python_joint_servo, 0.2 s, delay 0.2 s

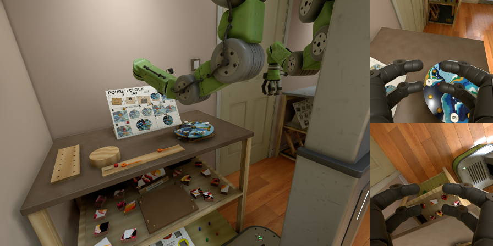R joints 37 -38 96 51 126 140 -61, 369 -415 997, 0 0 -100, -86 51 0, 30, tips 18 -23 131, 18 23 131, -18 23 131, -18 -23 131. L joints 14 -1 52 58 107 -137 63, 542 107 1042, 8 -79 -60, -99 -11 0, 23, tips 18 20 131, 18 -19 130, -18 -19 131, -18 19 131. Torso joints 790. Base. Camera -230 537 1211, 81 -47 -34, -51 -86 -5
right.servo_j([0.651, -0.656, 1.668, 0.891, 2.206, 2.440, -1.057])
right.gripper.move(0.030)
right.move_thumb(0.018, -0.023, 0.131)
right.move_index(0.018, 0.023, 0.131)
right.move_middle(-0.018, 0.023, 0.131)
right.move_ring(-0.018, -0.023, 0.131)
left.servo_j([0.242, -0.013, 0.906, 1.007, 1.875, -2.388, 1.092])
left.gripper.move(0.023)
left.move_thumb(0.018, 0.020, 0.131)
left.move_index(0.018, -0.019, 0.130)
left.move_middle(-0.018, -0.019, 0.131)
left.move_ring(-0.018, 0.019, 0.131)
torso.move(0.790)
base.move(0.000, 0.000, 0.000)

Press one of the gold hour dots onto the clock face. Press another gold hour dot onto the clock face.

right.servo_j([0.587, -0.643, 1.635, 0.910, 2.262, 2.473, -1.162])
right.gripper.move(0.018)
right.move_thumb(0.018, -0.017, 0.131)
right.move_index(0.018, 0.016, 0.131)
right.move_middle(-0.018, 0.016, 0.131)
right.move_ring(-0.018, -0.015, 0.131)
left.servo_j([0.230, -0.027, 0.927, 1.005, 1.827, -2.378, 1.090])
left.gripper.move(0.011)
left.move_thumb(0.018, 0.013, 0.131)
left.move_index(0.018, -0.012, 0.130)
left.move_middle(-0.018, -0.011, 0.131)
left.move_ring(-0.018, 0.011, 0.131)
torso.move(0.787)
